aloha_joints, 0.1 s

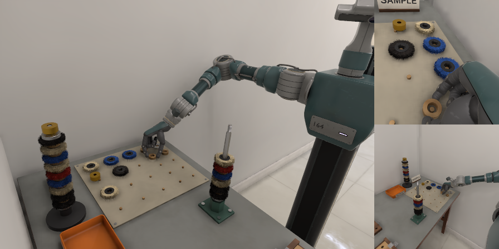R joints 91 94 -115 106 -131 31 -94, 487 -448 15, 26 33 -91, 77 -64 -1, 16, tips 16 24 125, 15 66 125, 6 44 69, -10 41 61, -21 40 55. Torso joints 590. Base. Camera 922 235 535, -60 -68 -43, -77 64 8
[1.581, 1.634, -2.003, 1.857, -2.292, 0.537, -1.634, 0.16, 0.016, 0.024, 0.125, 0.015, 0.066, 0.125, 0.006, 0.044, 0.069, -0.010, 0.041, 0.061, -0.021, 0.040, 0.055, 0.590, 0.000, 0.000, 0.000]

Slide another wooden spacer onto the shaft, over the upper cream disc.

[1.581, 1.633, -2.004, 1.856, -2.295, 0.536, -1.631, 0.01, 0.015, 0.029, 0.124, 0.015, 0.062, 0.124, 0.006, 0.044, 0.068, -0.010, 0.042, 0.060, -0.021, 0.040, 0.055, 0.590, 0.000, 0.000, 0.000]
